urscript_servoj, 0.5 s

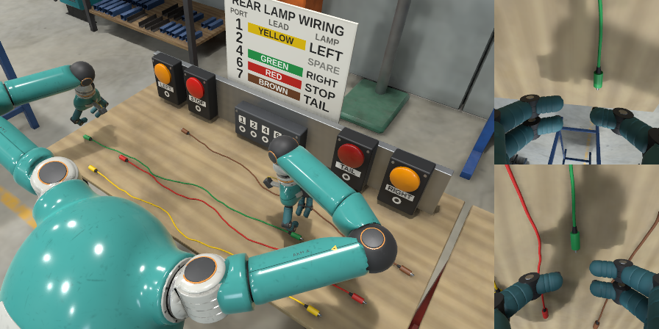R joints 115 77 -69 122 98 -106 65, 439 -250 77, 3 -26 -96, 100 9 0, 26, tips 0 -22 129, 12 21 130, -12 21 130. L joints 123 122 -93 115 82 -90 18, 397 563 84, 10 36 -93, -99 4 -9, 26, tips 0 22 130, 12 -21 131, -12 -21 131. Torso joints 369. Base. Camera -180 -531 930, 58 42 -69, 59 -81 0
servoj([1.9997, 1.3442, -1.2112, 2.1228, 1.7029, -1.8466, 1.1412]) # right
rq_move(202) # right
set_thumb([0.000, -0.022, 0.129]) # right
set_index([0.012, 0.021, 0.130]) # right
set_middle([-0.012, 0.021, 0.130]) # right
servoj([2.1486, 2.1261, -1.6228, 2.0157, 1.4338, -1.5697, 0.3111]) # left
rq_move(203) # left
set_thumb([0.000, 0.022, 0.130]) # left
set_index([0.012, -0.021, 0.131]) # left
set_middle([-0.012, -0.021, 0.131]) # left
set_torso([0.369])
set_base([0.000, 0.000, 0.0000])

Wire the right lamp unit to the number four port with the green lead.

servoj([1.9903, 1.3422, -1.2207, 2.1179, 1.6897, -1.8491, 1.1512]) # right
rq_move(203) # right
set_thumb([0.000, -0.023, 0.129]) # right
servoj([2.1254, 2.1036, -1.6374, 1.9206, 1.5408, -1.6309, 0.3233]) # left
